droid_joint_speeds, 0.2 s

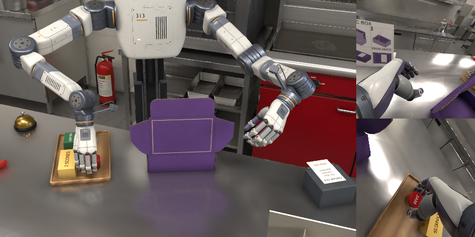R joints 74 52 -94 97 -125 58 -124, 579 -256 30, -18 0 -98, 98 0 -18, 57, tips 15 11 124, 21 83 125, 4 83 125, -12 83 122, -27 86 109. L joints 67 25 -21 37 81 -79 -8, 736 239 213, -20 -69 -69, -96 28 0, 40, tips 15 -19 124, 21 -74 125, 3 -74 125, -12 -75 122, -27 -77 110. Torso joints 793. Camera 1788 -132 921, -85 12 -52, 14 99 1

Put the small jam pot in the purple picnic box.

[0.00, 0.01, 0.00, 0.01, 0.00, 0.00, 0.00, 0.43, 0.000, 0.020, 0.000, 0.000, -0.018, 0.000, 0.000, -0.016, 0.001, 0.000, -0.018, 0.000, 0.000, -0.015, 0.000, 0.00, 0.00, 0.00, -0.01, 0.00, 0.00, 0.00, 0.58, 0.000, 0.000, 0.000, 0.000, 0.000, 0.000, 0.000, 0.000, 0.000, 0.000, 0.000, 0.000, 0.000, 0.000, 0.000, 0.000]
